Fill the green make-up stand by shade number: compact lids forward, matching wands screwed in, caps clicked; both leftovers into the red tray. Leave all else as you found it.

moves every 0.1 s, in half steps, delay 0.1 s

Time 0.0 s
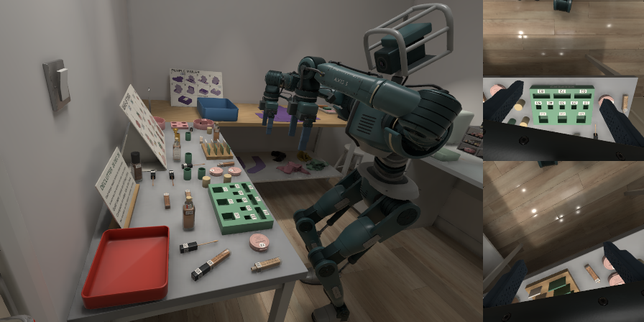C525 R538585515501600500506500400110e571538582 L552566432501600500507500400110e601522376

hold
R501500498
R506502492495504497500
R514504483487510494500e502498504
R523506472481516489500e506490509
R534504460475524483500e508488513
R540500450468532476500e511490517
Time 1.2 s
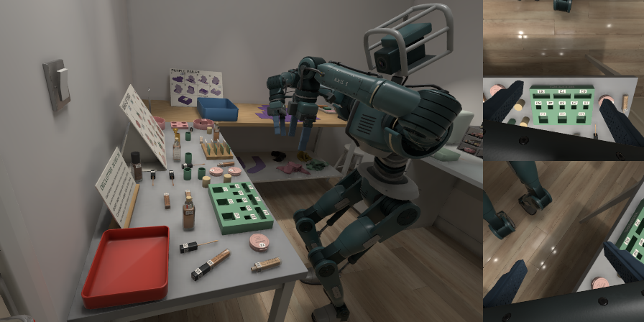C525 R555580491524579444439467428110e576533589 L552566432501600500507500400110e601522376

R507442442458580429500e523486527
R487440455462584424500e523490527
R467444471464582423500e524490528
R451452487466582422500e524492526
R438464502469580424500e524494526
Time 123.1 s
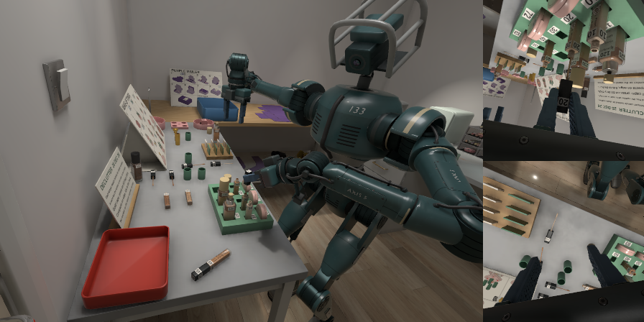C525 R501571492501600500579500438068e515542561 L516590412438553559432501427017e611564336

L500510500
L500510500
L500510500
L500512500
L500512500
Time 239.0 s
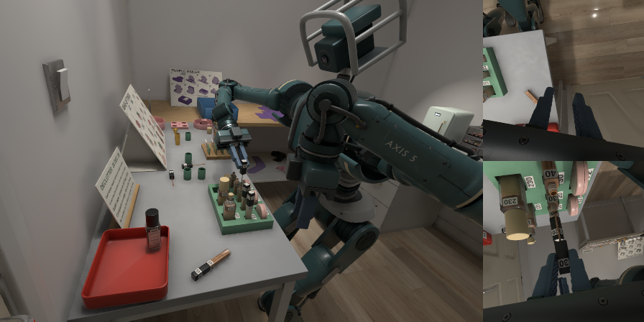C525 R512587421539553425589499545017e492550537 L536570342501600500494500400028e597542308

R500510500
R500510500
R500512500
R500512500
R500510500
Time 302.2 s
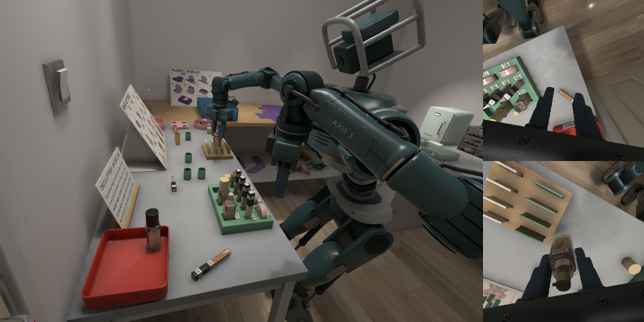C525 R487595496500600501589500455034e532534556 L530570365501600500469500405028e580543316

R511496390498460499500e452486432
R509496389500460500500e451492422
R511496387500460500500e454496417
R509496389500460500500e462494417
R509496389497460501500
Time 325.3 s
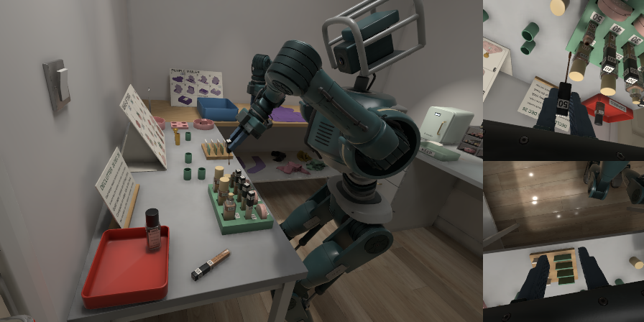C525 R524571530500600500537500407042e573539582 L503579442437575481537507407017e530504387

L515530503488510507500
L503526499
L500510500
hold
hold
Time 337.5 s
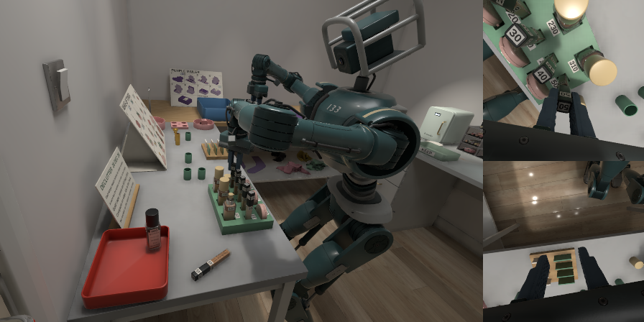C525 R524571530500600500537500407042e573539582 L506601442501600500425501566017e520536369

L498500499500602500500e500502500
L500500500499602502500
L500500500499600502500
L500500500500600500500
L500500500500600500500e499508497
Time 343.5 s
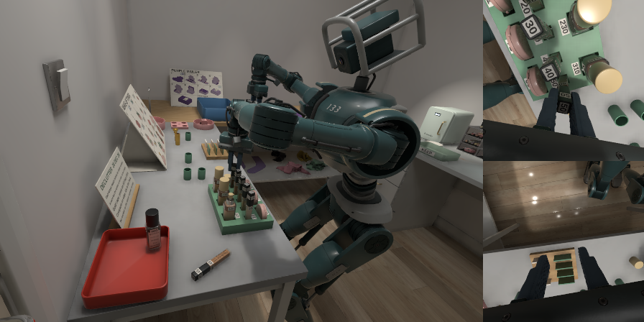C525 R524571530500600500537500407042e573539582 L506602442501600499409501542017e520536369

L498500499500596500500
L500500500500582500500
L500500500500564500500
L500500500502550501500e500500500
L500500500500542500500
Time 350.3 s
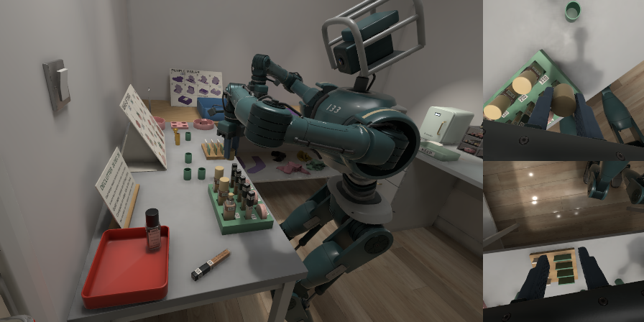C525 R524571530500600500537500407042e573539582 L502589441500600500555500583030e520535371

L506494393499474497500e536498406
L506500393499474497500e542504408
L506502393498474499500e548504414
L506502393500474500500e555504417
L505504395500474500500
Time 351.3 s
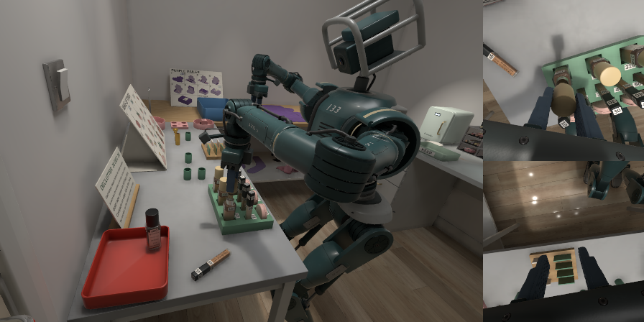C525 R524571530500600500537500407042e573539582 L505594400501600500523500597030e542539335

hold
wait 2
L500502500
L500506500500502500500
L500510500
L500510500
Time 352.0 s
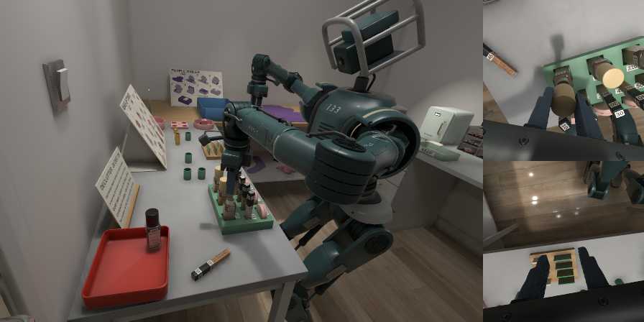C525 R524571530500600500537500407042e573539582 L505595400501600500523500597030e542540335

L500510500
L500510500
L500512500
L500512500
L500510500
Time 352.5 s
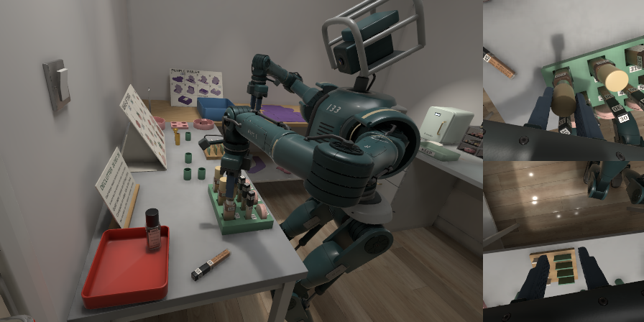C525 R524571530500600500537500407042e573539582 L505598400501600500523500597030e542541335

L500510500
L500512500
L501512498
L501510498
L500510500
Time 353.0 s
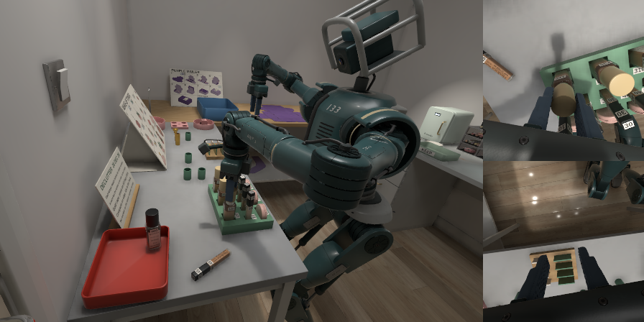C525 R524571530500600500537500407042e573539582 L505601400501600500523500597030e542542334

L500510500
L500510500
L500510500
L500512500
L500516500
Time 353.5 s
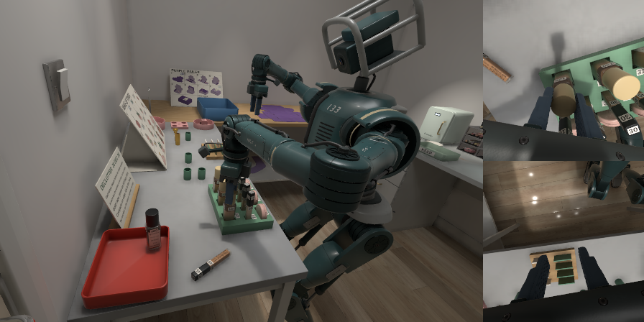C525 R524571530500600500537500407042e573539582 L505602400500600500523500597030e542543334

L500520500
L501524498
L500500500
hold
L500500500500500500500
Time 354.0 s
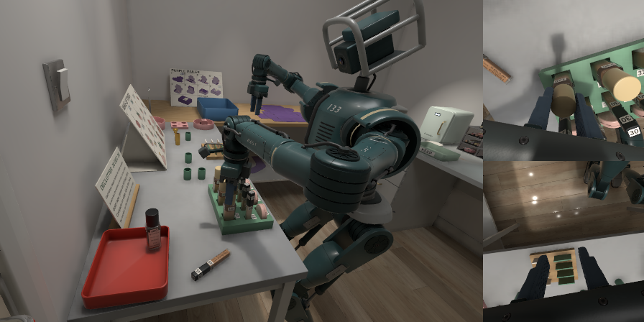C525 R524571530500600500537500407042e573539582 L505603400500600500523500597030e542543334

hold
hold
hold
L500500500500500500512
hold
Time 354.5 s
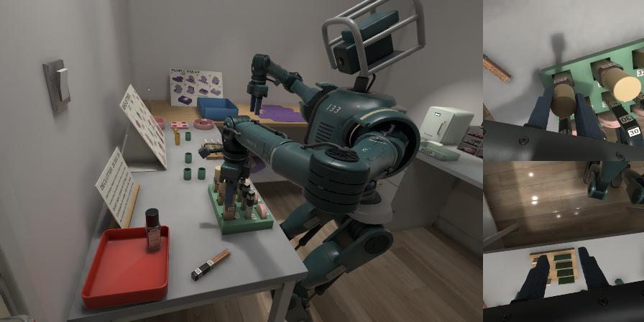C525 R524571530500600500537500407042e573539582 L505603400500600500523500597036e542543334

hold
hold
L500490500
L500472500
L499452494497486501500
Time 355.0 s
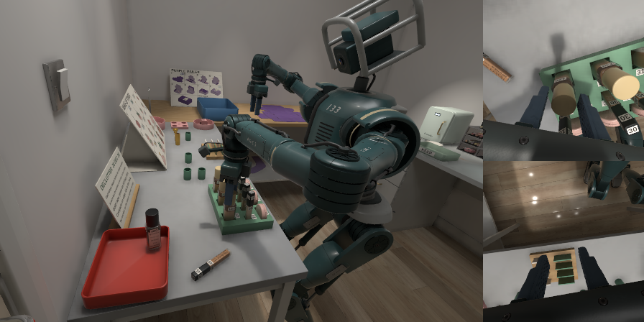C525 R524571530500600500537500407042e573539582 L505600400500600500523500597042e542542334

L496436485496460502500
L492432476494434506481
L492444468493414507500e512466496
L492454466490404508500e509470497
L493458464490400508500e507474500
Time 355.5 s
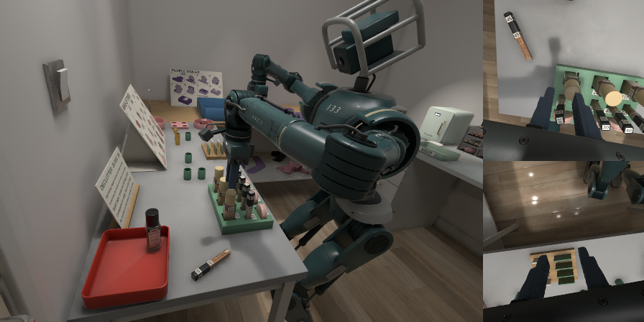C525 R524571530500600500537500407042e573539582 L503585393497600493461506592023e545535333

L493458464490400508500e506474502
L493458464490402508500e506474502
L493460464490402508500
L494468465491402506500
L496480466491402503500e504470508
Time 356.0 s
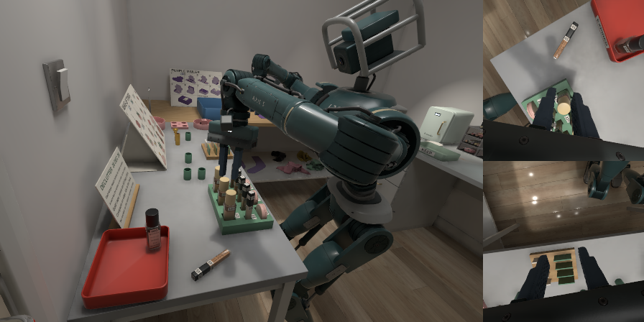C525 R524571530500600500537500407042e573539582 L501574383502598482403506523023e546529334

L496492466490402501500e504470508
L498502467491404499500e498488506
L498516470492404497500e497502501
L498530470492406494500e497510498
L499542473493408493500e499518494
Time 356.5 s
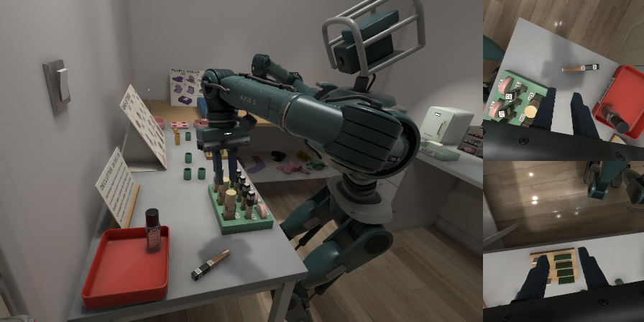C525 R524571530500600500537500407042e573539582 L501577374523596484428506431023e546526335

L498552474496408492500e501524491
L498560474497410491500e502526489
L497564476498410489500e502528489
L496564478498410489500e506530487
L494564477498410489500e514530483
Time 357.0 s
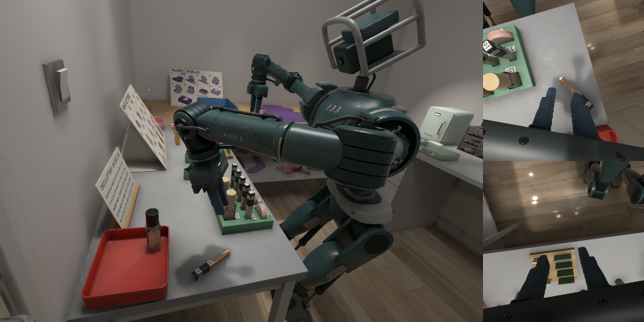C525 R524571530500600500537500407042e573539582 L500594367536593508505506400023e547533332

L494564477497412491500
L493566478497412491500
L491568477498414489500
L491564482498432492500
L495554489498462496500
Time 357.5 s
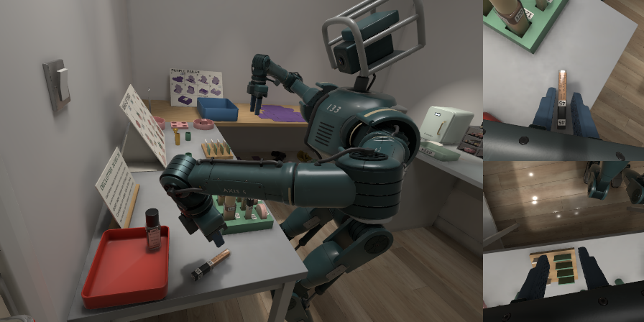C525 R524571530500600500537500407042e573539582 L498610362532590530568500427023e551542327

L499536497498484499500
hold
L500502500
hold
hold
L500508500
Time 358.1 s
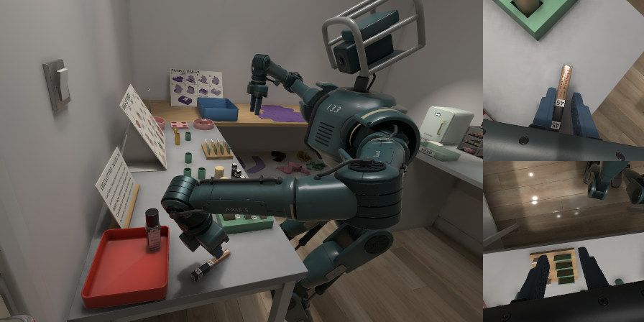C525 R524571530500600500537500407042e573539582 L498615362530590531573500432023e552544327

L500516500
L500524500
L500530500
L500534500
L500532500
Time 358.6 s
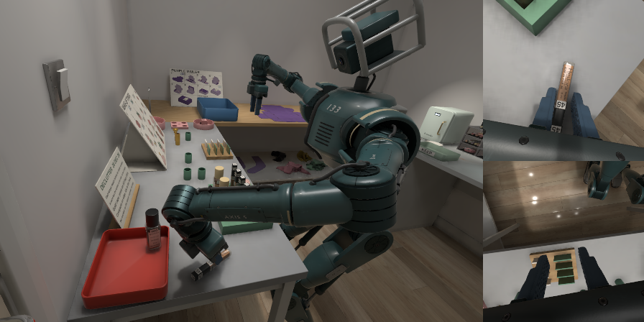C525 R524571530500600500537500407042e573539582 L498621362530590531573499431023e550547328

L500522500
L500510500
L500504500
hold
hold
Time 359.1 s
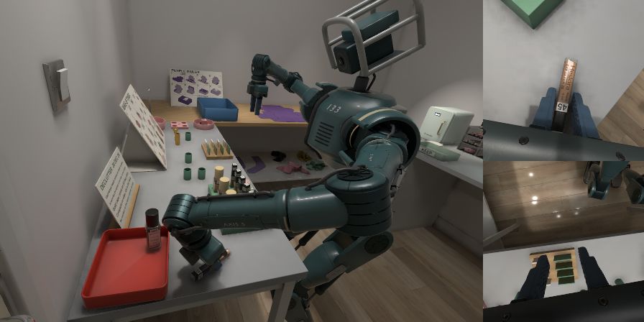C525 R524571530500600500537500407042e573539582 L498625362530590531573500431023e550548328

L500500500500500500490
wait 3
L500500500500500500495
hold
hold
L500478500
L500452500
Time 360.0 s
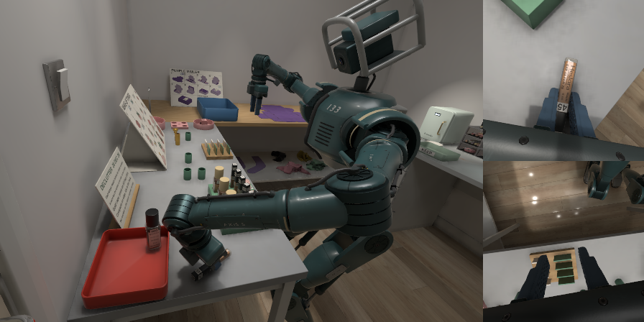C525 R524571530500600500537500407042e573539582 L498624362530590531573499431017e550547328

L497422498500496500500
L492404490500490500500e512464493
L476408467500472500500
L458430443500452500500
L438462430501432498500
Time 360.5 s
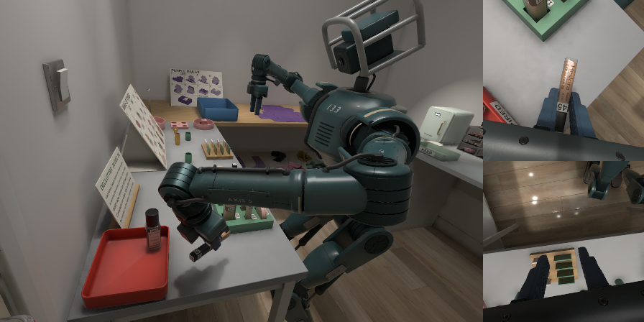C525 R524571530500600500537500407042e573539582 L493601355522590536585500448017e554540326

L425488433501420498500
L415502455498412499500e483502511
L408502482497410501500e481492514
L405500516499410502500
L405504542499410502500
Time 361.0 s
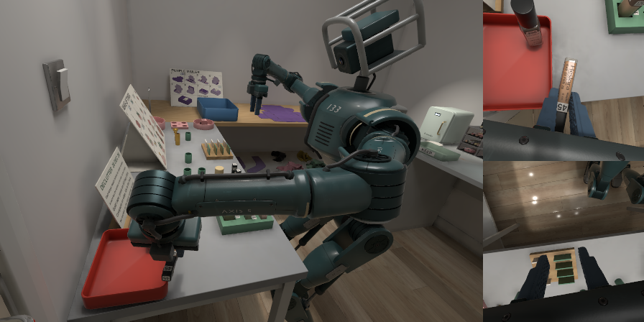C525 R524571530500600500537500407042e573539582 L473600345494591542599498517017e549540329

L412518559499420502500
L426534561499434502500
L455546542500460500500
L482548519500484500500
L497532505501496503500
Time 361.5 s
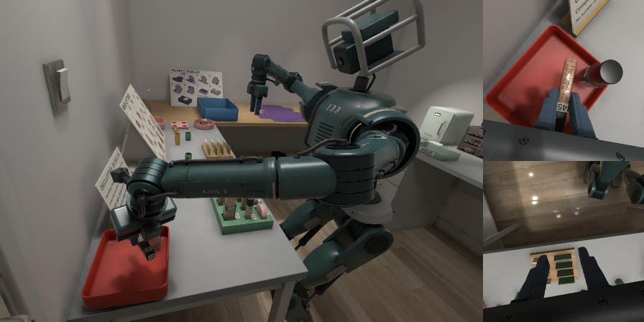C525 R524571530500600500537500407042e573539582 L454609358473591531573498568017e543541334

hold
L502502501500500500500
hold
L500502500
L500512500
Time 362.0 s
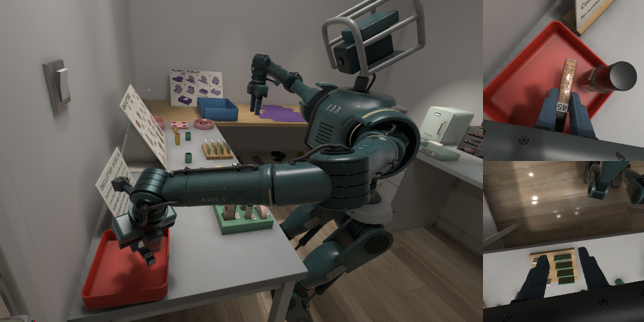C525 R524571530500600500537500407042e573539582 L454610358472591531573499568017e543542334

L500526500e494502506
L500546500e491514506
L500558500e488526507
L500554500
L500536500
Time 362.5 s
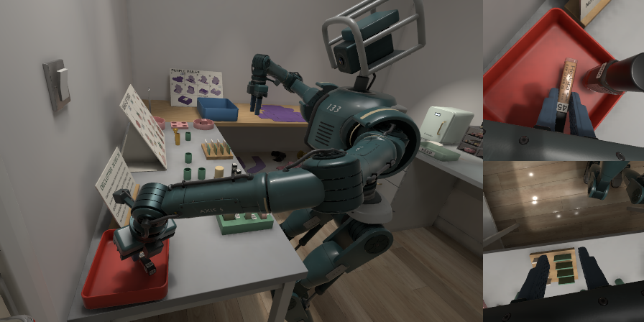C525 R524571530500600500537500407042e573539582 L455622358472591532573499568017e541547335

L500516500
hold
hold
L500502500498500499514
hold
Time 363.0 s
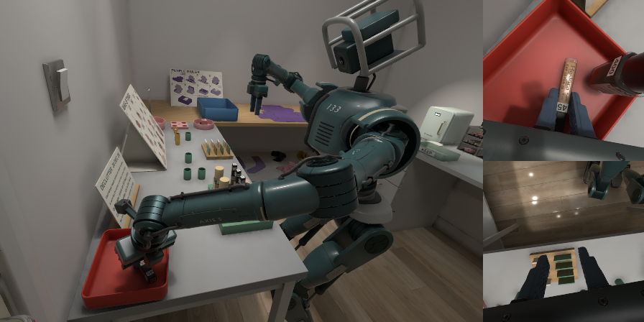C525 R524571530500600500537500407042e573539582 L454624358472591531573499568017e540548336

hold
hold
L500490500
L500474500
L507450500500506500500
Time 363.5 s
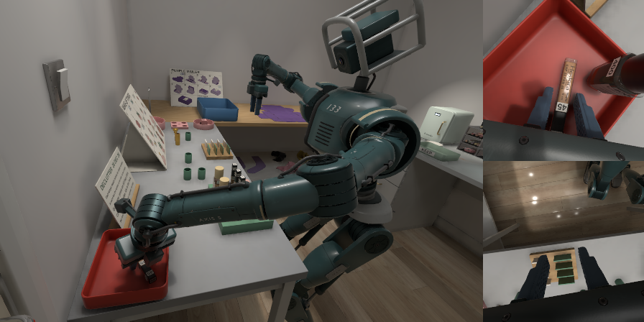C525 R524571530500600500537500407042e573539582 L455622358473591531573499568031e541547336

L519426503497518501500
L542420506493540500500
L568428509488564499500e533466476
L584442511487580498500e533466479
L592446511485586497500
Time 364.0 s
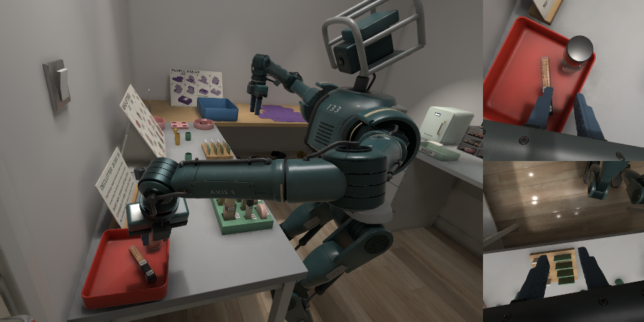C525 R524571530500600500537500407042e573539582 L470602360489594533597503523031e549538330

L594446510484588499500
L594446507486590500500
L594448507486592503500
L594450507485592504500e538484482
L592452506487592506500e544486481
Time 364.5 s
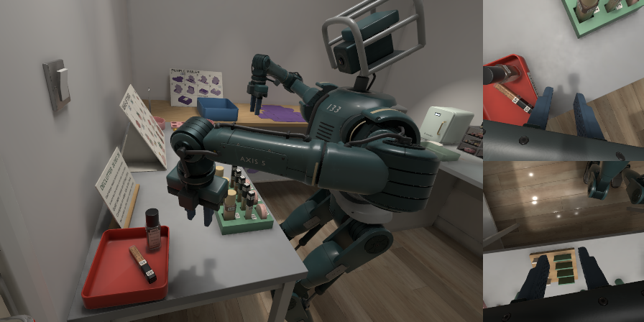C525 R524571530500600500537500407042e573539582 L493589362507598521586504450031e559533324

L592454506490594508500e547492481
L592456506491594511500
L591460508491596513500
L590462509491596513500
L588462508494594513500
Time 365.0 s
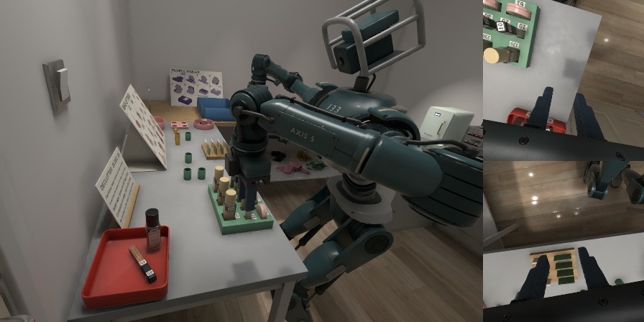C525 R524571530500600500537500407042e573539582 L517577364506600504516503401031e574535318

L577468508495580511500
L556478506496560509500
L533488505498536503500
L513494502500516500500
hold
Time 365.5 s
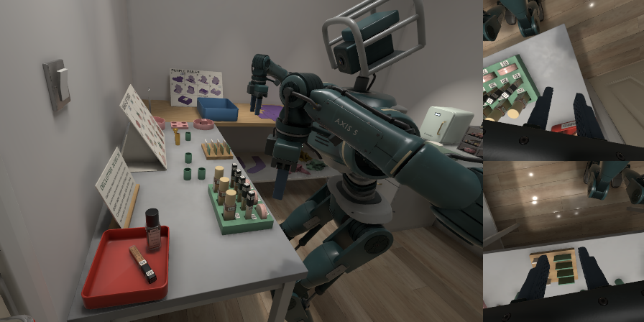C525 R524571530500600500537500407042e573539582 L530571365500600500469500405031e582538316

hold
hold
hold
hold
hold
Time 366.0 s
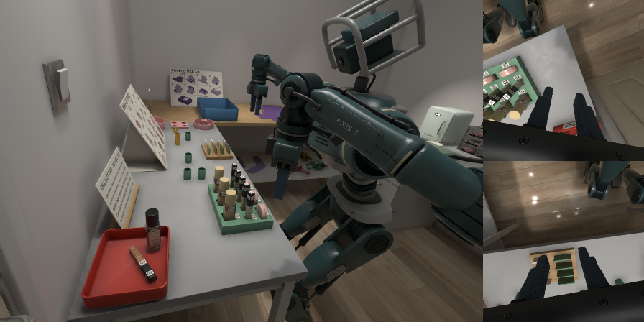C525 R524571530500600500537500407042e573539582 L530571365500600500469500405031e582538316

hold
hold
hold
hold
hold
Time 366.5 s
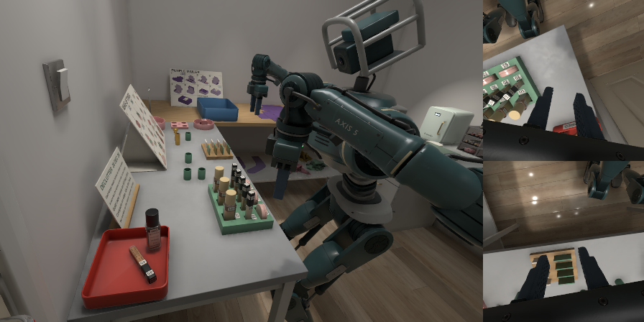C525 R524571530500600500537500407042e573539582 L530571365500600500469500405031e582538316

done
